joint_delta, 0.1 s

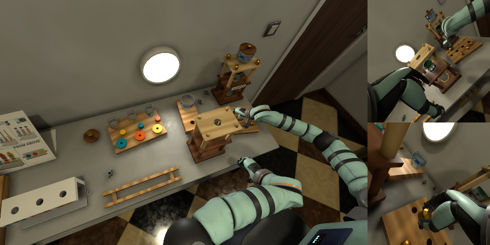R joints 46 51 -40 83 60 -73 62, 602 -301 132, 0 0 -100, 100 -8 0, 17, tips 13 24 104, 20 53 105, 6 53 105. L joints 112 40 -82 128 98 -97 132, 364 -26 334, 0 0 -100, -97 25 0, 40, tips 12 -3 105, 12 -75 105, 6 -36 62. Torso joints 286. Base. Camera 390 287 965, 37 -34 -87, -58 -81 7

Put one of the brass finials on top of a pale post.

R543533508537576427521485t500511497i499495499m500495498 L497499499500497501500501t500500500i500499500m500500500 T501 B500500500
